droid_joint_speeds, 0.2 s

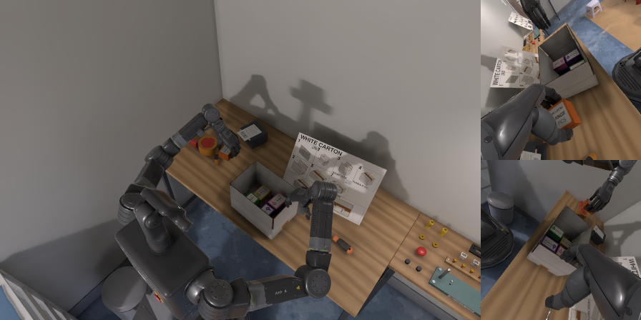R joints 71 31 -47 80 88 -98 -46, 509 -153 1043, 0 -14 -99, 0 99 -14, 85, tips 15 -3 124, 21 97 125, 4 98 125, -13 99 122, -27 96 107. L joints 64 40 -35 71 82 -100 -55, 531 297 1018, -3 13 -99, -22 97 14, 50, tips 15 -13 125, 21 -78 125, 4 -78 125, -13 -77 121, -28 -75 109. Torso joints 328. Base. Camera -128 -521 2273, 42 46 -78, 71 -70 -3

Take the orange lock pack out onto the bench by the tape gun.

[0.20, -0.80, -0.23, -0.46, -0.30, 0.22, 0.29, 0.19, 0.001, 0.018, 0.000, 0.000, -0.016, 0.001, 0.000, -0.004, 0.000, 0.000, 0.000, 0.000, 0.002, 0.002, 0.000, -0.44, 0.10, -0.06, -0.13, -0.05, 0.47, -0.33, 0.63, 0.000, 0.000, 0.000, 0.000, 0.000, 0.000, 0.000, 0.000, 0.000, 0.000, 0.000, 0.000, 0.000, 0.000, 0.000, 0.002, 0.000, 0.000, 0.00]
